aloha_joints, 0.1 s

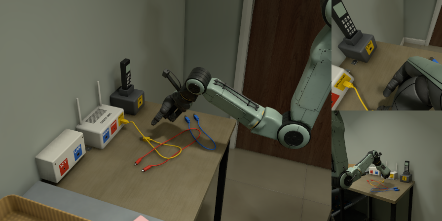R joints -7 2 116 -16 -87 102, 609 23 862, 54 41 -73, 16 -91 -39, 11, tips 19 35 149, 21 77 150, 8 53 89, -13 48 79. Torso joints 631. Base. Camera 133 1035 1608, 34 -78 -53, -92 -40 0
[-0.115, 0.039, 2.025, -0.283, -1.520, 1.786, 0.09, 0.019, 0.035, 0.149, 0.021, 0.077, 0.150, 0.008, 0.053, 0.089, -0.013, 0.048, 0.079, 0.631, 0.000, 0.000, 0.000]

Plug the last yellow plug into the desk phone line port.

[-0.200, -0.008, 2.029, -0.443, -1.456, 1.784, 0.09, 0.019, 0.036, 0.148, 0.020, 0.077, 0.151, 0.008, 0.053, 0.089, -0.013, 0.048, 0.079, 0.631, 0.000, 0.000, 0.000]
